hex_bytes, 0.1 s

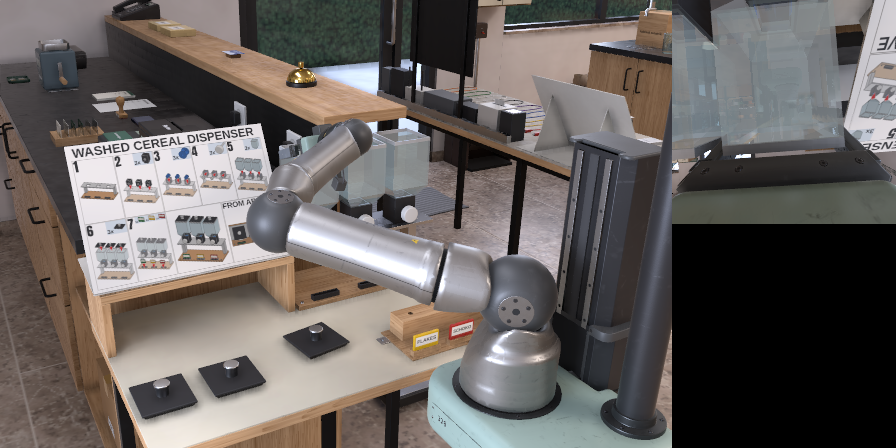R -65 467 1585, -45 36 82, -87 0 -49, 107. Base. Camera 809, 0 38 93, 100 0 0

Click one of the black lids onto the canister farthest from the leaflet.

7EF8027C1800800800073800800800
